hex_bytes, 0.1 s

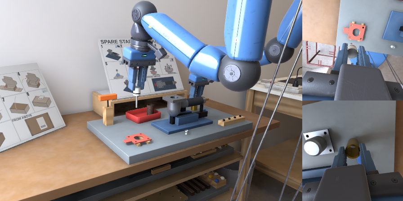R 221 322 1234, -11 98 16, 83 0 55, 31. L -44 181 837, -11 98 17, 83 0 55, 23. Base. Camera 419, 1 27 96, 100 -2 0

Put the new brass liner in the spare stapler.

7F379974080B80A802FD3800800800800800800FFD800800800
